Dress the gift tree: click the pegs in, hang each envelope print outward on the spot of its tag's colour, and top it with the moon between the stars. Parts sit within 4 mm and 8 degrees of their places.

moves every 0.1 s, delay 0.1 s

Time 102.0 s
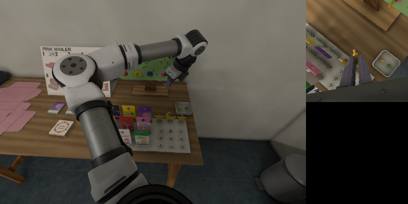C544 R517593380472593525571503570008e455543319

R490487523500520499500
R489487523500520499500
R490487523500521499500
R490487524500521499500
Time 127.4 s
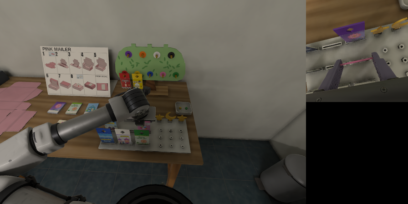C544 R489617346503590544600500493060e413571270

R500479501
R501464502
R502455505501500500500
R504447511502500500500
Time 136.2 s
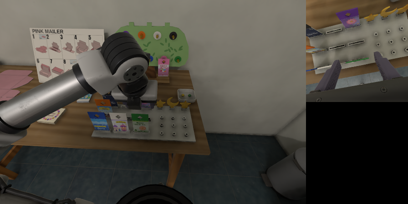C544 R489578329502591541600500494069e413555262

hold
hold
hold
R499508503499500500500
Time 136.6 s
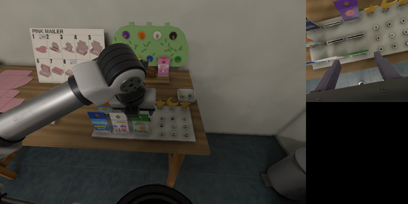C544 R488581325502592540600500494069e413557260

R499516506498500500500
R499521508
R500521507
R500520506
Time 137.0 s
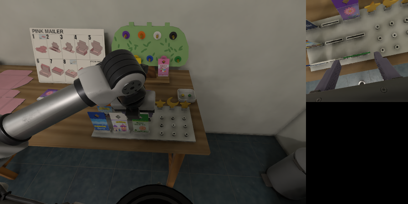C544 R488586327502593538600500494069e412559261

R500517506
R500510504
hold
hold
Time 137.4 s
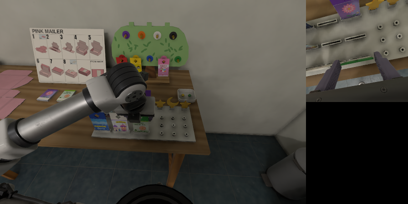C544 R488593329502593538600500494069e412563262

R500499500500500500488
hold
R500500500
hold
hold
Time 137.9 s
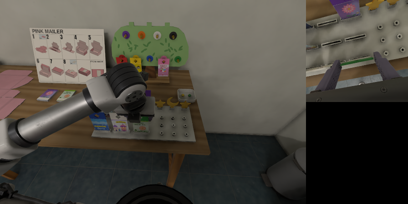C544 R488592329502592538600500494061e412563262

hold
R500500500500500500496
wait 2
R500491500
R501481502
R506470509501500500500
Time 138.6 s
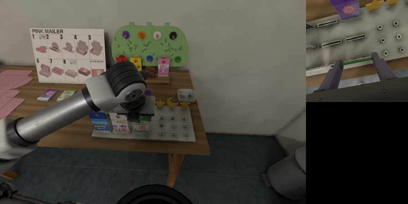C544 R488590329503592538600500494060e412562262

R513465517502500501500
R521466528503500500500
R527469536504500500500
R531474543505500499500
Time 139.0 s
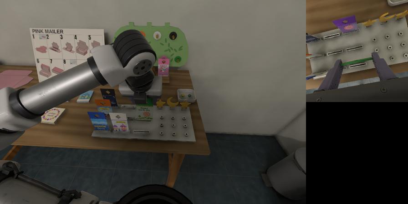C544 R494577338502591541600500494060e416553271

R532478545506500499500
R533482546506500499500
R532485547506500500500
R532489549506500500500e529498545
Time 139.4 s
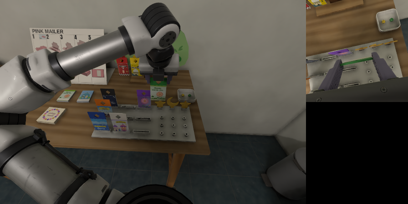C544 R507569355503589546600500494060e426543287

R531493550506500499500e530506545
R531498551505500499500e530506541
R530501552505500499500e531499533
R528505552e532499531
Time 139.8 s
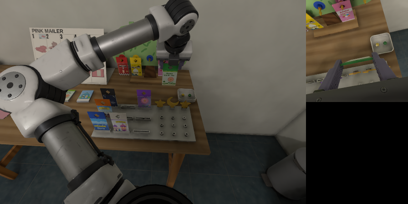C544 R520566375503585552600500494060e438542304

R525511552e532504530
R523516551e532509530
R520522550
R515527547
